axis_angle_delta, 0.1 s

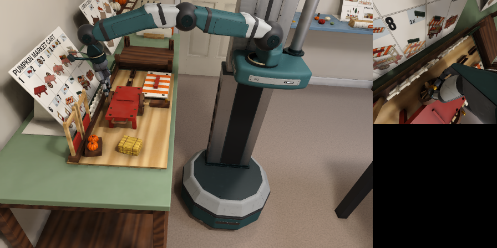R 203 -626 895, 56 31 -77, -81 -2 -59, 0, tips 17 46 122, 17 66 109, 6 40 64. Base. Camera 1096 -311 1501, -77 2 -63, -4 100 8

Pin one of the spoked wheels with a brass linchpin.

position: 0.0 0.0 -0.3; rotation: -0.10 -0.95 -0.31 0.1; thumb: 0.2 0.9 -0.4; index: 0.1 -0.5 -0.1; middle: 0.0 0.0 0.0
base: 0.0 0.0 0.0
